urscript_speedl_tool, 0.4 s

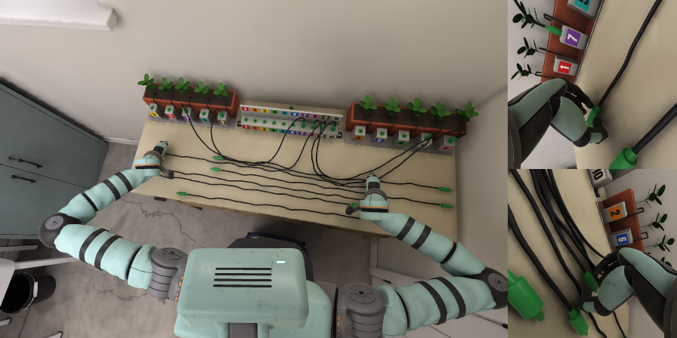R 334 937 185, 37 93 0, 10 -3 99, 11, tips 14 23 91, 14 56 92, 6 36 62. L -471 936 347, -36 93 10, -20 3 -98, 10, tips 15 -23 90, 14 -55 91, 6 -36 62. Base. Camera 940, -10 96 28, 99 10 0

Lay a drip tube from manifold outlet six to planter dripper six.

speedl(in_tool([0.003, 0.002, 0.005, 0.00, 0.00, 0.00]), a=5) # right
rq_move(233) # right
set_thumb([0.000, 0.000, -0.001]) # right
set_index([0.002, -0.018, -0.001]) # right
set_middle([0.000, 0.000, 0.000]) # right
speedl(in_tool([0.001, 0.000, 0.007, 0.00, 0.00, 0.00]), a=5) # left
rq_move(245) # left
set_thumb([0.000, -0.012, 0.000]) # left
set_index([0.003, 0.015, 0.000]) # left
set_middle([0.000, 0.000, 0.000]) # left
set_base([0.000, 0.000, 0.000])
